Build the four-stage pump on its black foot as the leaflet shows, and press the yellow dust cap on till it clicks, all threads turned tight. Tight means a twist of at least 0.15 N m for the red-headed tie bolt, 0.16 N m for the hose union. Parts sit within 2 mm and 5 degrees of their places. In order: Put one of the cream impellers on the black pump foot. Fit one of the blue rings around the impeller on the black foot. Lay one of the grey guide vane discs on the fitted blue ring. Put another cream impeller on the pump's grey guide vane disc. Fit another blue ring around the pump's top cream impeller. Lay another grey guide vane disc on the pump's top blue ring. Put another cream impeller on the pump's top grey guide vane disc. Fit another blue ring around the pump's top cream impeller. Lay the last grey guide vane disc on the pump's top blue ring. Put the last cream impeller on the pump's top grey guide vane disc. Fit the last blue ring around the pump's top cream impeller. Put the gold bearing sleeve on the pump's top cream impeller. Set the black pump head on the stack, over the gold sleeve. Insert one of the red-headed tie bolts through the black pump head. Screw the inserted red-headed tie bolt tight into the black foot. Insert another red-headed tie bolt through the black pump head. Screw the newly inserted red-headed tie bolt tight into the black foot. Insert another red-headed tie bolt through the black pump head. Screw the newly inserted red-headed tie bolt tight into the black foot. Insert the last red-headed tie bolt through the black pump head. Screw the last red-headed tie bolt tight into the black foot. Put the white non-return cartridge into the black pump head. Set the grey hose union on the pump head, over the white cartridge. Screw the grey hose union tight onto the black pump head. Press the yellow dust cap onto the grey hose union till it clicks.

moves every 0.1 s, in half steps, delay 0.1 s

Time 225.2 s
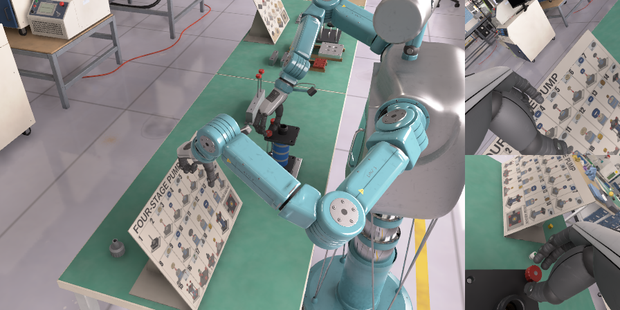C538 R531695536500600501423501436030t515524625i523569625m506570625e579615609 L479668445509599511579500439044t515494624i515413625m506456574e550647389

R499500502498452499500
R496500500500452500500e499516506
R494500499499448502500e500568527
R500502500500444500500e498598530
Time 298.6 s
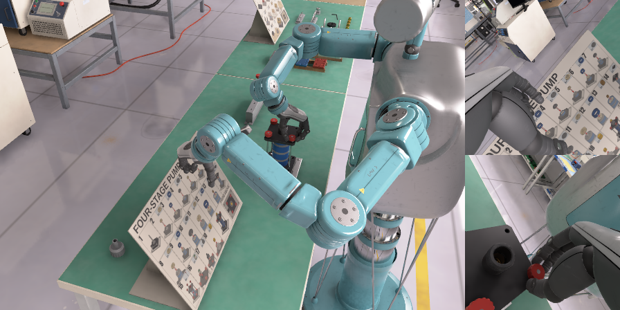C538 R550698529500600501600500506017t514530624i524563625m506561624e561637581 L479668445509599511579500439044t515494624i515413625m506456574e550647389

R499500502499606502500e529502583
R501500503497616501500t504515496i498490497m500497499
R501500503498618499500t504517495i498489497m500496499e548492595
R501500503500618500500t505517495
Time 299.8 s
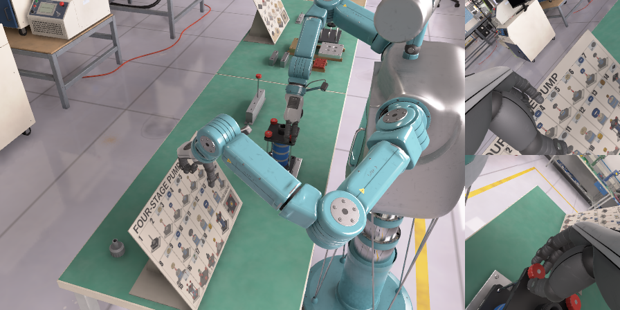C538 R549698530500600501458501409016t513531624i524563626m505562624e581618613 L479668445509599511579500439044t515494624i515413625m506456574e550647389

R504502500500572500500e504582522
R503500499500580500500t507517495i498488496
R503500499500596500500
R503502499500610500500
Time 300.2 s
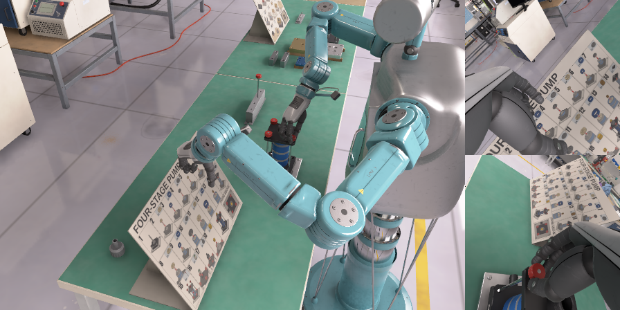C538 R550698530501600500414501449016t514531624i524563626m505562624e579633613 L479668445509599511579500439044t515494624i515413625m506456574e549647389

R504500497499618502500e432542413
R502500496502620501500e427532393
R502500496503618499500e433492377
R502500496503618499500e444446374
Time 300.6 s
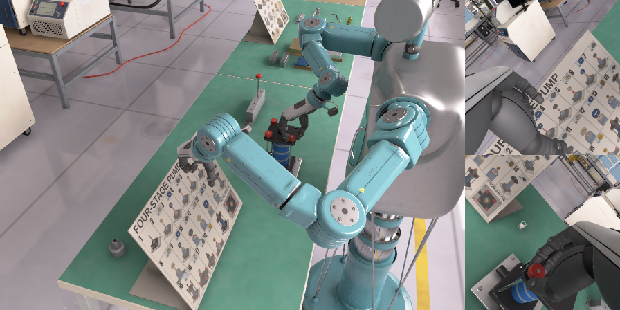C538 R550698529501600499405501533016t514531624i524563626m505562624e566637593 L480668446509599511579500439044t515494624i515413625m506456574e550647389

R502500496504618500500e461422376
R500500496504614502500
R501500498502576501500e488522458
R501500498501530498500
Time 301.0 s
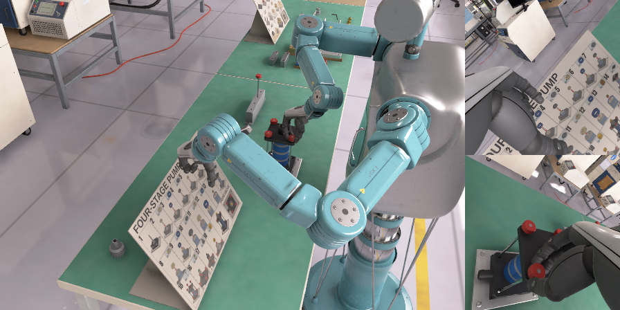C538 R550698529499600500453500588016t514531624i524563626m505562624e560631575 L480668445509599511579500439044t515494624i515413625m506456574e550647389

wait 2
Rt504513496i498489497m501497499
Rt502505499i499496499m500499500
R502498496t500499500i500501500m500501500
R501496494500492500500t500499500i500501500
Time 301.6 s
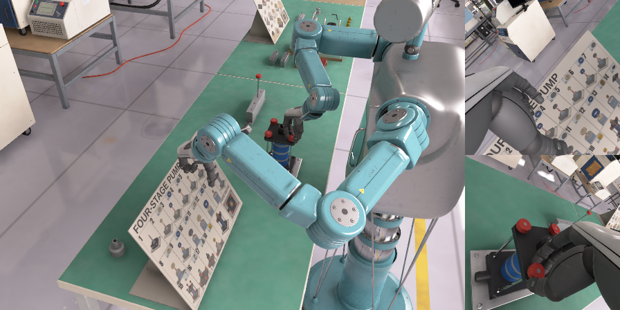C538 R550698529500600500455500590017t514531624i524564626m506562624e560632575 L480668445509599511579500439044t515494624i515413625m506456574e550647389

R502492496500452500500t500498500i500501500m500501500e506458514
R502488501500406500500t500497500i500501499m500501499e517432541
R501488503501384498500t500495500i499504499m500504499e528448573
R500492504501382498500m500505500
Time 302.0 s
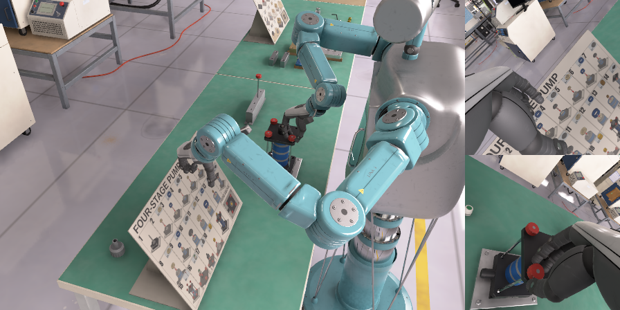C538 R550696529500600500420500560022t514529624i525567626m505566624e563622583 L480668445509599511579500439044t515494624i515413625m506456574e550647389

R498496504498382499500t501497500i499502500m501506501
R498498504498382499500m501502501e563478609
R498500504500382500500i500499500m501499501
R499500502500386500500e563466573
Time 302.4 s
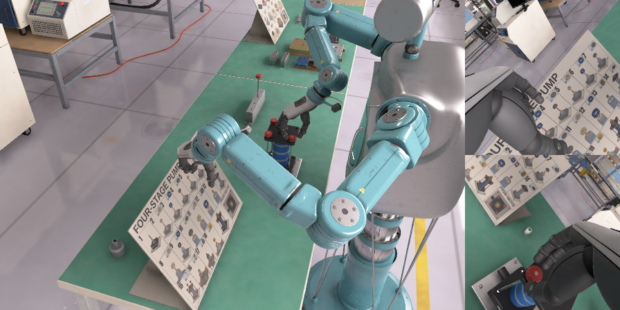C538 R550696529500600501403501476030t515525624i523570626m506571625e575618605 L480668445509599511579500439044t515494624i515413625m506456574e550647389

R497498501498402499500m500499500
R497498501498420499500e524440497
R498500499498428499500
R496500498498444499500
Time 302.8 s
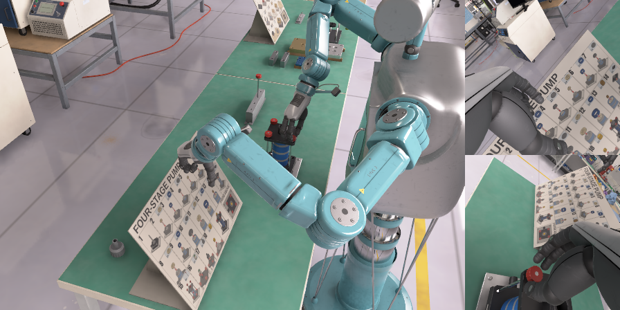C538 R550696529500600501441501419029t515525624i524569625m506569625e581604605 L480668445509599511579500439044t515494624i515413625m506456574e550647389

R494498499497466501500
R494498499497478501500e496438421
R497498501498480499500e496464446
R502500501501480498500e497490480
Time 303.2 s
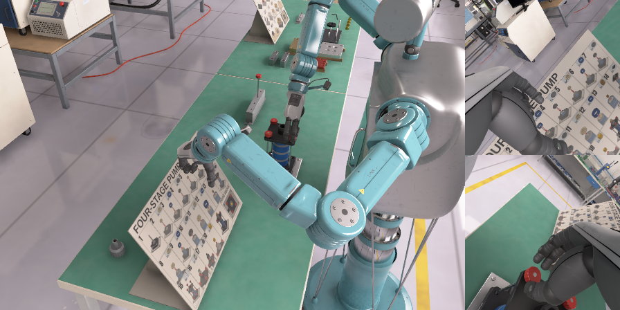C538 R549695529499600499464499407029t515525624i524569625m506569625e580591589 L480668445509599511579500439044t515494624i515413625m506456574e550647389

R502500501501480498500
R502500501500480500500e496504495
R500500500502480501500
R500502500500480500500e495506497
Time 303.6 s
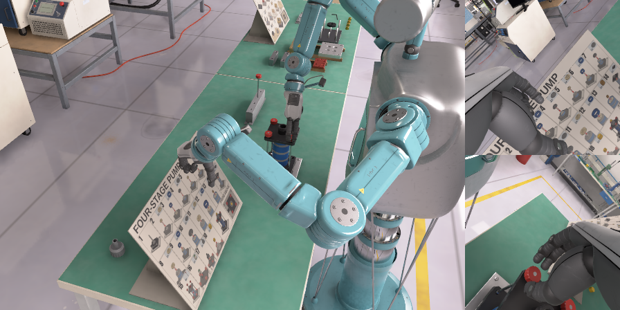C538 R550695529500600500479500402029t515525624i524569625m506569625e579591588 L480668445509599511579500439044t515494624i515413625m506456574e550647389

R498500499500480500500
R500500500500480500500e494506499
R499498497500468500500
R500500496498432499500e475534501
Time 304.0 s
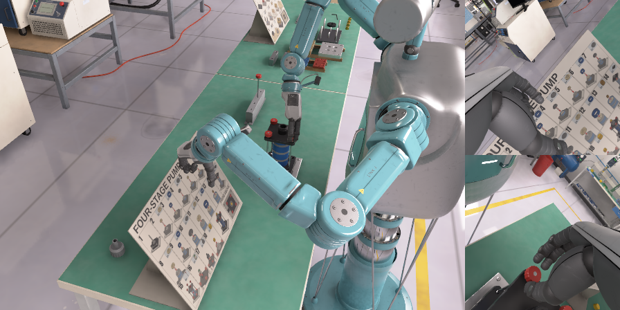C538 R550695529500600500495500400029t515525624i524569625m506569625e577592587 L479668445509599511579500439044t515494624i515413625m506456574e550647389

R500500496500398500500e461566509
R499502502500384500500e454588510
R499502502502382501500e452598498
R500504500502382501500e450606483
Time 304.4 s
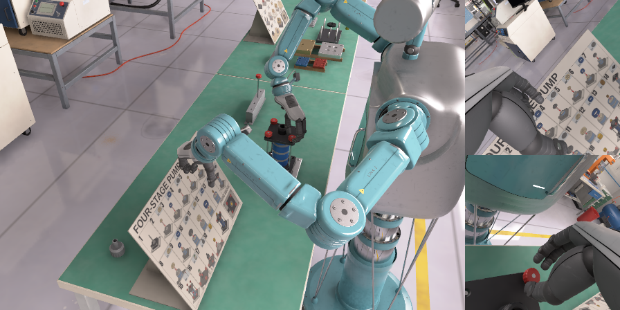C538 R550695529500600499564499423029t515525624i524569625m506569625e568610588 L479668445509599511579500439044t515494624i515413625m506456574e550647389

R498508499502384501500e458588456
R498514499500384500500e466552431
R499512497500396500500e476532433
R503508495500440500500
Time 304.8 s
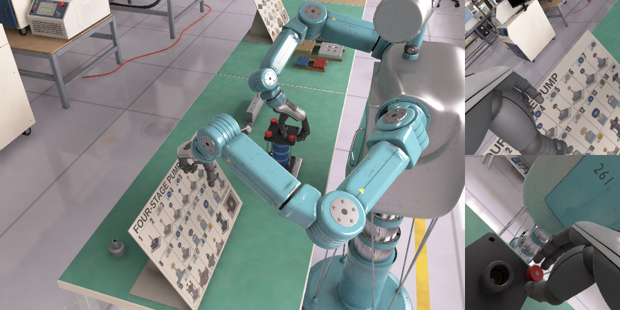C538 R549697529500600500600500498029t515525624i524569625m506569625e561623577 L479668445509599511579500439044t515494624i515413625m506456574e550647389

R504504497500480500500
hold
hold
Rt500503500i500496500m500496500
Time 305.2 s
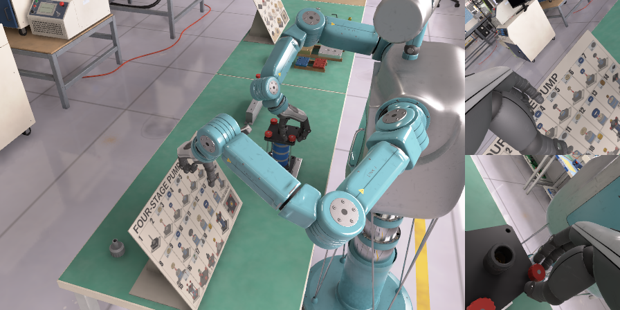C538 R550698529500600500599500515029t515525624i524569625m506569625e561624576 L480668446509599511579500439044t515494624i515413625m506456574e549647389

Rt500504500i500495500m500495500
Ri500495500m500495500
Rt500504500i500494500m500495500
Rt500501500m500496500
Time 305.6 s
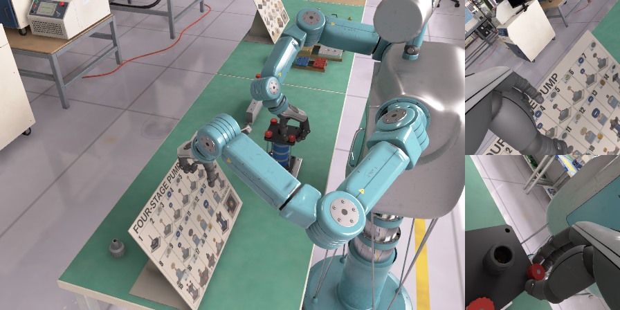C538 R550698529500600500599500515021t515528624i524565626m506564625e561624575 L480668445509599511579500439044t515494624i515413625m506456574e549647389

Rt500505499i500497499m500498499
Rt501512497i499494498m500496498
R498500499500508500500t502518495i498492497m500494497
R500500500500548500500
R499500502500588500500t502517495i498489497m499492497
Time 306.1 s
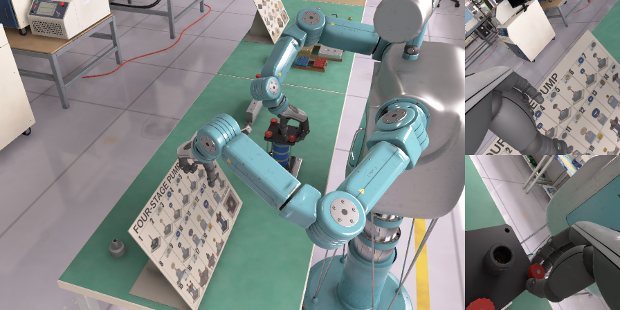C538 R549698529500600500600500508017t515531624i524564626m507562625e561624578 L479668445509599511579500439044t515494624i515413625m506456574e550647389

R501500503500608500500t502514496i499490497m499494498
R501500503500612500500t502516495m500493498
R501500503498612499500t503517495i498489497
R501500503498614499500i498490497e547462574
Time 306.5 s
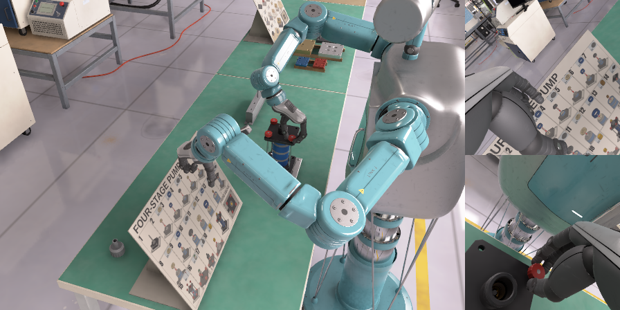C538 R549698529499600501576501435016t514531624i524563625m506561625e568621596 L479668445509599511579500439044t515494624i515413625m506456574e550647389

R501500503500614500500
R502500501500612500500
R504500500498612499500
R505500498498608499500t505518494m499493497
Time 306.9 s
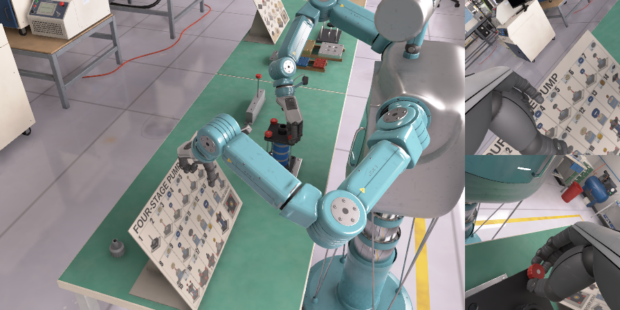C538 R549698529500600501502501400016t514530624i524562626m507561625e577605601 L480668445509599511579500439044t515494624i515413625m506456574e550647389

R505500498498582499500
R503498499499556502500e506446440
R503500499502542501500e503474463
R504500500503538499500
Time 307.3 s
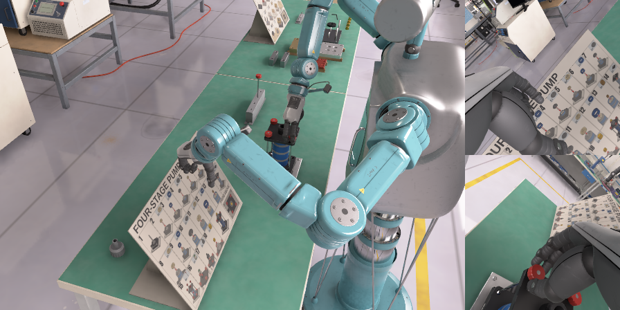C538 R549698529500600499448499415016t513530624i524562625m506560625e579592588 L479668445509599511579500439044t515494624i515413625m506456574e550647389

R504500500502538501500e500486473
R503500499500546500500e496492478
R502498496500574500500e488506480
R502500496500600500500e471534492
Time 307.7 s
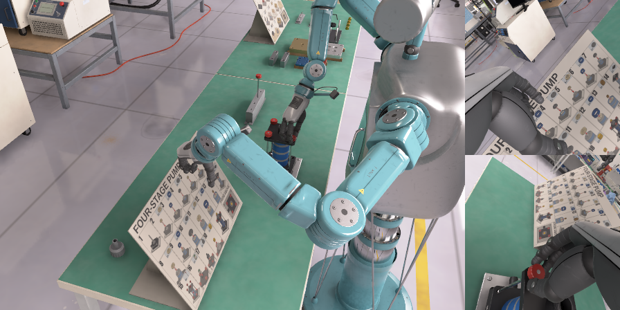C538 R549698529500600499422499437016t514530624i524562626m506560625e578591584 L480668445509599511579500439044t515494624i515413625m506456574e550647389

R504500497503610499500e453568503
R504500497503612499500t506519494m500495498e440602503
R504500497501612498500e437630495
R502500496501612498500e446614465
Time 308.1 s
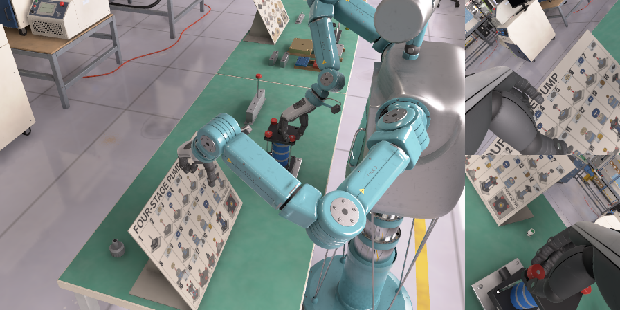C538 R550698530500600500401500515016t514530624i524562626m506560625e566610584 L480668445509599511579500439044t515494624i515413625m506456574e550647389

R502500496501612498500
R503500495502598501500
R503500495502558501500t505518494i498489496e486532466
R500500496
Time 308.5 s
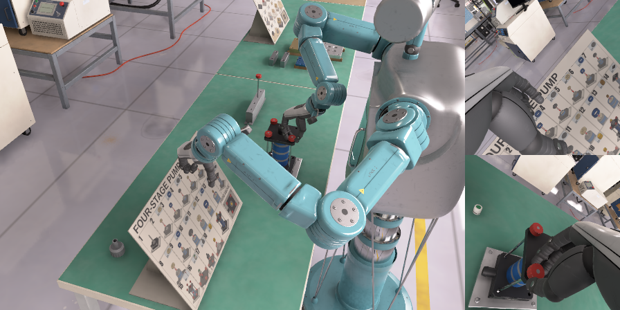C538 R550698529500600500437500578016t515531624i524563626m506561625e561623575 L479668445509599511579500439044t515494624i515413625m506456574e550647389

hold
hold
Rt503511497i498492498m500496499
R502500496t501503500i500498500m500499500
R503498495t500499500i500501500m500501500e498510504
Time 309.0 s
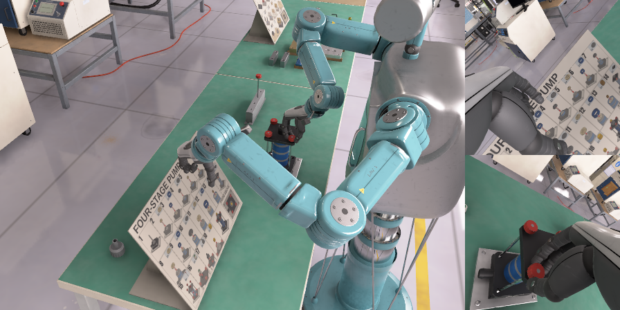C538 R550698529500600500440500580016t515531624i524564626m506561625e561623575 L480668445509599511579500439044t515494624i515413625m506456574e550647389

R503496495500494500500t500498500i500501500m500501500e499510506
R502494496498458499500t500498499i500501499m500501499
R501492498498418499500t500497500i500501499m500501499e517484554
R500492500500400500500t500495500i499504499m500505499
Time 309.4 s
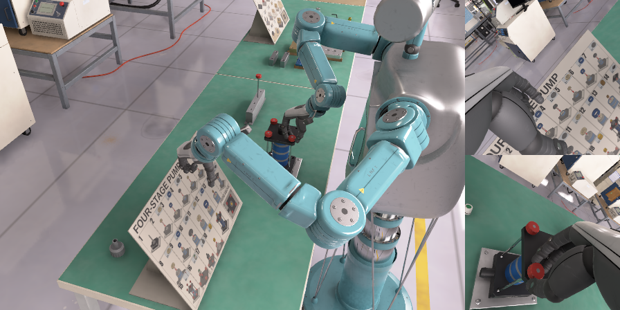C538 R550697529500600500424500566022t515529624i525567626m506565626e562622581 L479668445509599511579500439044t515494624i515413625m506456574e550647389

R498492504500398500500m501505499
R498494504500398500500i499502500m501505500e546472594
R499498502500398500500m501502500
R499502502498398499500e560482585
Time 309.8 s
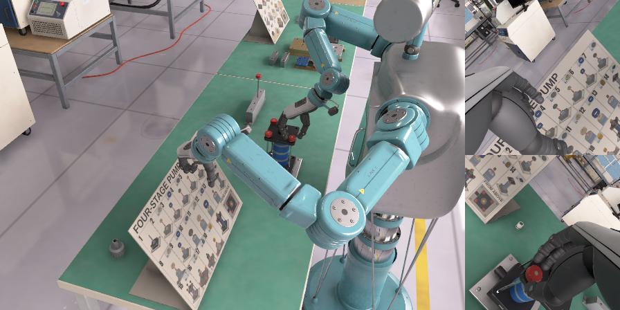C538 R550696529500600501400500495030t514525624i524570625m506570625e571617599 L480668445509599511579500439044t515494624i515413625m506456574e550647389

R499506502498398499500m500499500
R499512502498398499500e542462533
R497514501498406499500
R496508500498440499500
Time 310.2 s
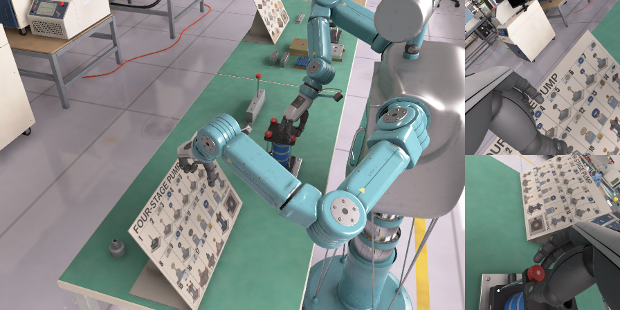C538 R550698529500600501431501428030t514524624i524570625m507570625e580609607 L480668445509599511579500439044t515494624i515413625m506456574e549647389

R496500500
hold
R499500502500500500500
hold
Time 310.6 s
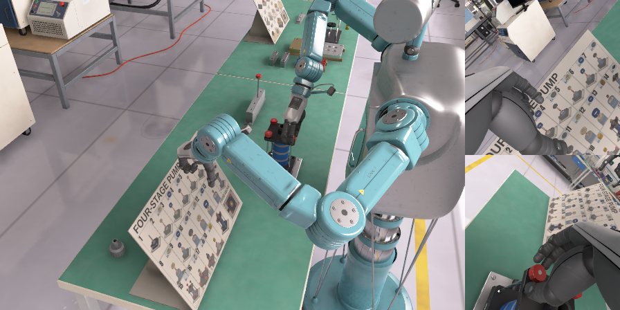C538 R550698529500600500445500416030t514524624i524570625m507569625e580606605 L480668445509599511579500439044t515494624i515413625m506456574e549647389

Rt501501500i500498500m500499500
Rt501504500i500495500m500496500
hold
Ri500495500m500496500
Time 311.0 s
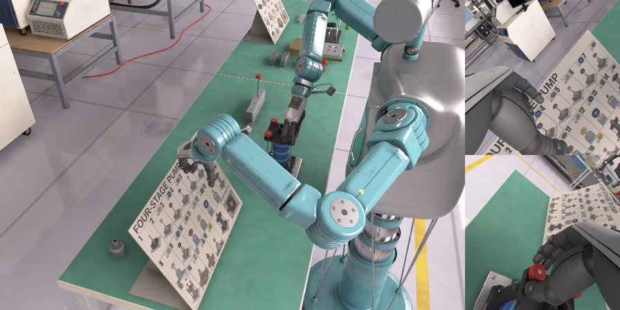C538 R550698529500600500445500416024t515527624i524566625m507567625e580606605 L480668445509599511579500439044t515494624i515413625m506456574e549647389

R498500499t500503500i500495500m500496500
R498500499500502500500i500495500m500496500
Rt500500501i500501500m500496501
Rt500498500m500498500
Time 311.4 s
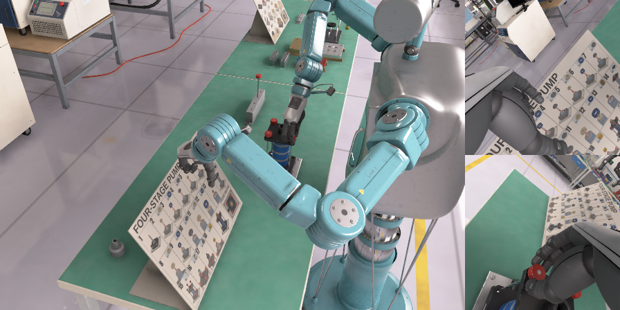C538 R549698529500600500444500417020t515528625i524564626m507563626e580606605 L480668445509599511579500439044t515494624i515413625m506456574e549647389

Rt501510498i499494498m500496498
Rt502520494i498488497m499492496
R502502501500504500500t501518494
R502502501500522500500t501520493i498489496m499491496
R502500501500542500500i498489496
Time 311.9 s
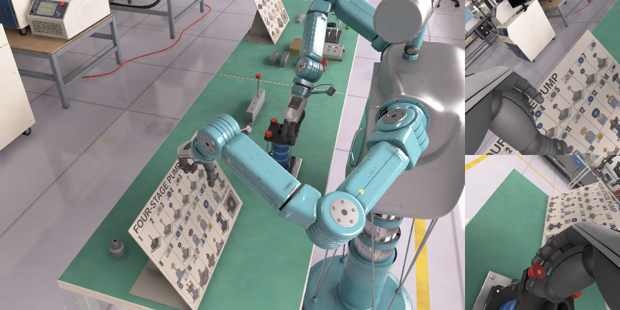C538 R550698529500600500442500419016t515530624i524562626m506562625e580609607 L480668445509599511579500439044t515494624i515413625m506456574e549647389

R500500500500554500500t504522492i498487495m500490495
R499500502500558500500t506524491i498486495m500487494
R499500502500560500500e477526484
R499500502500560500500
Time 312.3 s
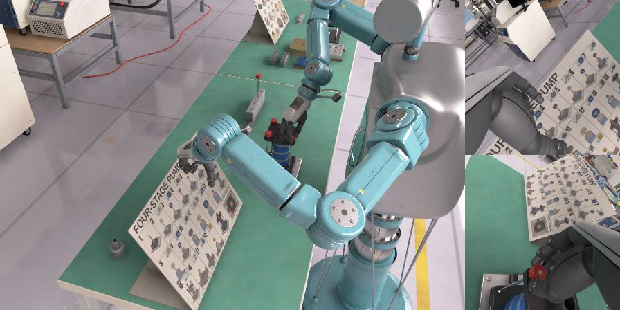C538 R550698529500600500415500447015t512531623i525561625m507563625e577619608 L480668445509599511579500439044t515494624i515413625m506456574e549647389

R501500503500560500500t509527489i497486495m499485493
R501500503500560500500t511527489
R501500503502560501500e465514450
R500500500502556501500t513526489
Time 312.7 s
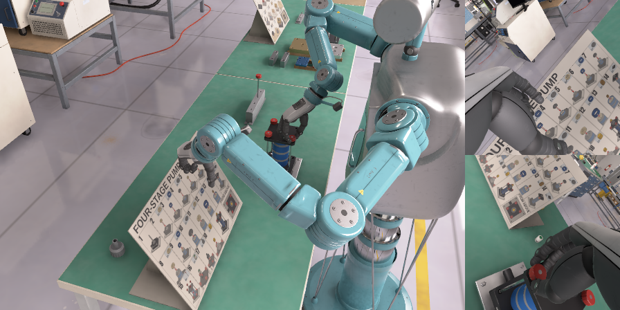C538 R550699529500600499401500489013t509532623i526561625m507562624e570623599 L479668445509599511579500439044t515494624i515413625m506456574e549647389

R501498498500538500500t514526490i495485494
hold
Rt516525490i495484494m499488495
R503498495
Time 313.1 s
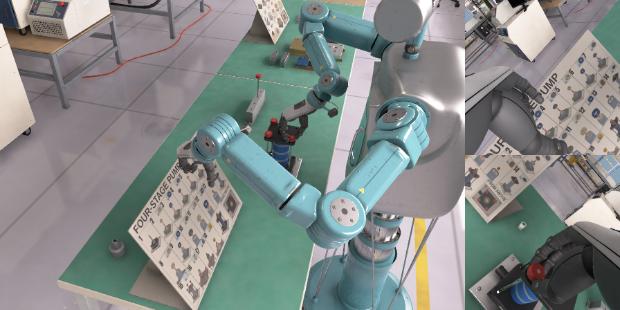C538 R550699530500600500401500511012t509533623i524562625m506558623e568625596 L479668446509599511579500439044t515494624i515413625m506456574e550647389

Rt513521492i497485494m499494497
Rt505508498i499494498m500498499
Rt499500500i500500499m500501500
Rt500499500i500501500m501502500
R502496492501496498500t500498500i500501500m500502500
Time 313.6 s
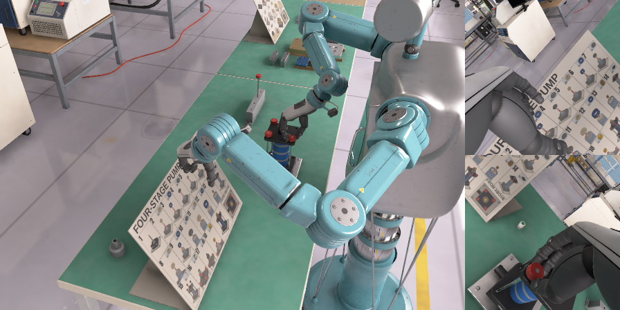C538 R550698530500600500401500511014t508532623i524564625m506559623e567625595 L479668446509599511579500439044t515494624i515413625m506456574e550647389

R501492494501466498500t501498500i500502500m500502500e517480524
R500490496500430500500t502495500i500504500m500504500e539470559
R501492498500412500500t505494501i500505500m500506500e551472567
R502498501500410500500t506494501i500503500m500508501e552476561
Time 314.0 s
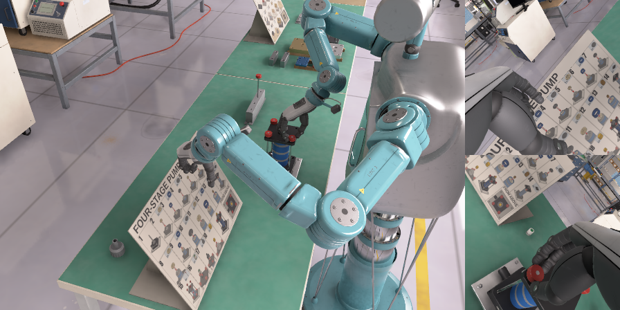C538 R550697529500600501402500478023t509528623i524567626m506564624e574620604 L480668445509599511579500439044t515494624i515413625m506456574e550647389

R499504502498410499500t504497501m500507501
R499512502498414499500t502500501m500502501e528458515
R497506501497444501500e513464497
Rt501501500
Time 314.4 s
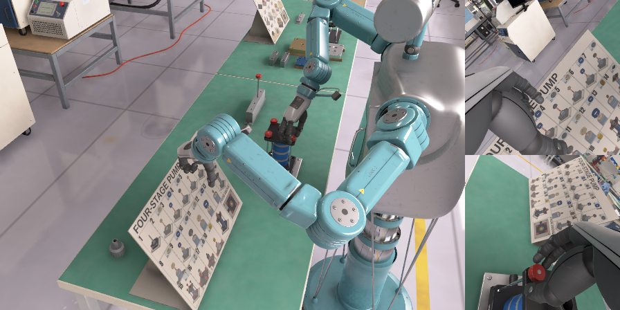C538 R550699530500600501434500425031t514524624i524569626m506571625e580613609 L480668445509599511579500439044t515494624i515413625m506456574e549647389

hold
hold
hold
hold
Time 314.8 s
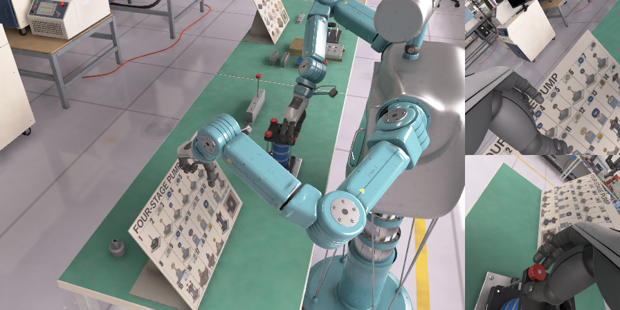C538 R550698530500600500437500423029t515525624i524569626m506570625e580613609 L480668445509599511579500439044t515494624i515413625m506456574e550647389

Rt500505500i500494500m500495500
hold
Ri500494500m500495500
Rt500504500i500494500m500495500
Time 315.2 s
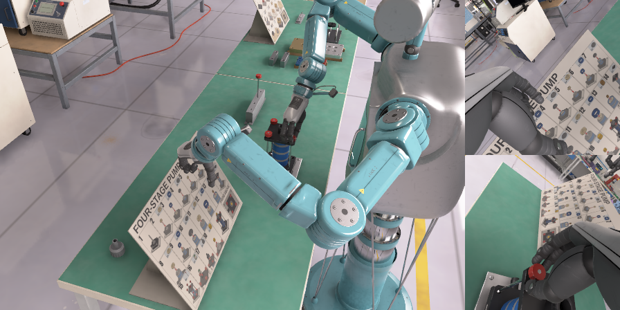C538 R550698529500600500436500423020t515529624i525564626m506564626e580613609 L480668445509599511579500439044t515494624i515413625m506456574e550647389

Rt500499500i499499500m500495500
R500502500t500501499i499497499m500499499
R500502500t501512496i498492497m500495497
Rt502524492i498487496m500491495
Rm500490496
R500500500500506500500t502521493m499492497
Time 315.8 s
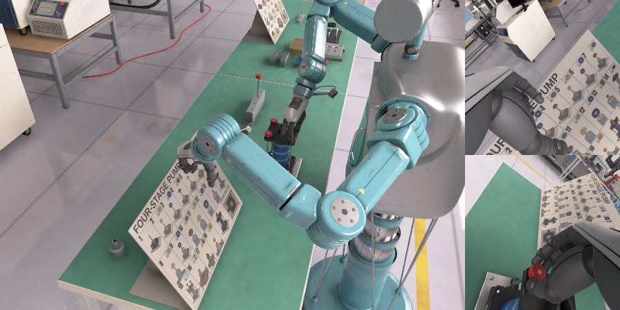C538 R550699529500600500436500423017t515530624i524562626m506562624e580613609 L480668445509599511579500439044t515494624i515413625m506456574e550647389

R500500500501528498500
R500500500500550500500
R500500500500562500500t503521493i498488496m500491497
R500500500500566500500t505522492m500491496e471530474
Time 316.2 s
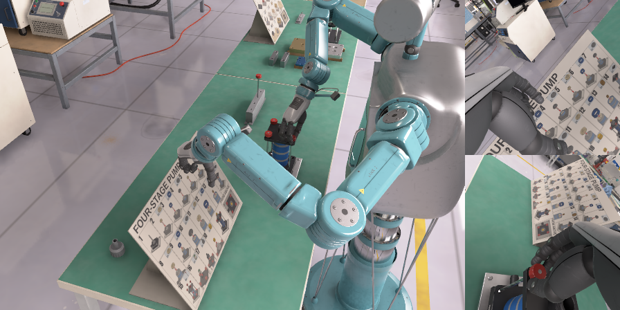C538 R550699529500600500419500441016t512531623i524562626m505562625e578620610 L480668445509599511579500439044t515494624i515413625m506456574e550647389

R500500500502566501500t507522493i497488496m500490496
R500500500502568501500t510524491i497487495m500488494
R499500502500568500500t512527489i496486494m500486493e461514441
R500498500500562500500t514527489i496485494m500486494
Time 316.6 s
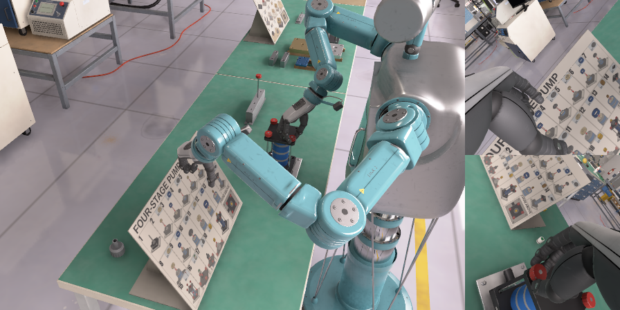C538 R550699529500600500401500487013t508533623i525561625m506562624e570625600 L480668445509599511579500439044t515494624i515413625m506456574e550647389

R501498498502540501500t515526489m499488495
Ri496484494
hold
R503498495t517526490i496482493m500493497
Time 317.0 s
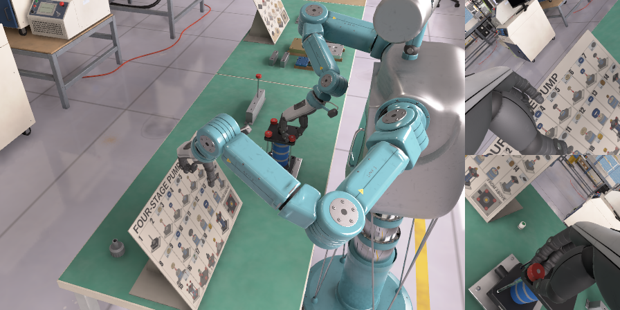C538 R550699530499600500401499511010t508534622i524562626m506557623e567626596 L480668446509599511579500439044t515494624i515413625m506456574e549647389

Rt512519493i497486495m500496498
Rt504507498i499495498m500499499
Rt500499500i501500500m500501500
Ri501501500m500501500
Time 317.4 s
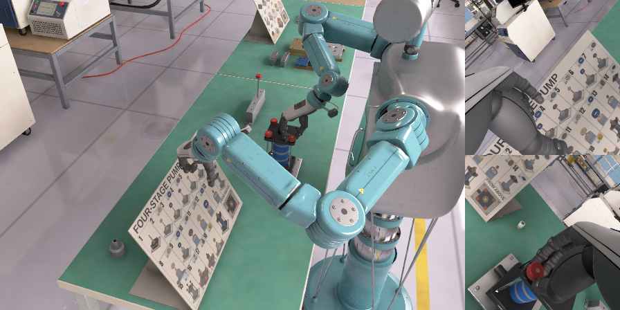C538 R550699530499600500401499511012t508533622i524564626m506558623e567626596 L479668446509599511579500439044t515494624i515413625m506456574e549647389

Rt501498500i500501500m500501500
Rt501498500i500502500m500502500
Rt502494500i499505499m500506500
R500500496t505493501i499505499m500508501
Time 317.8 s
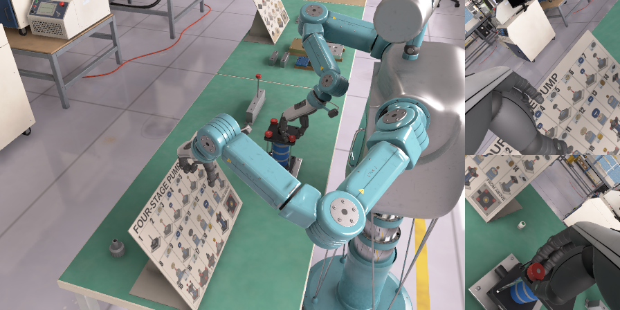C538 R550698530499600500401499511019t508530623i524566626m506562624e567626595 L480668445509599511579500439044t515494624i515413625m506456574e550647389

Rt506494501m501509501
Rt505497501i500501500m501506501
Rt503499501m501502501
Rm500499501
